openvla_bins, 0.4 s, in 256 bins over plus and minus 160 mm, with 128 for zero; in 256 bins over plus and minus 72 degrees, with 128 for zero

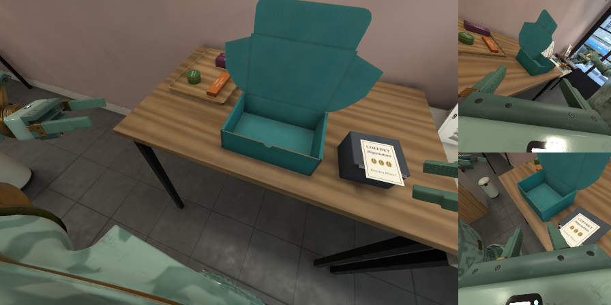R 295 41 268, -59 -15 80, 71 -57 41, 50. L -304 -92 407, 96 -19 23, 29 54 -79, 110. Base. Head 25 54. Camera 438, 0 -58 -81

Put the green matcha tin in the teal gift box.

128 128 128 128 128 128 116 128 128 128 128 128 128 255 149 157 133 128 128
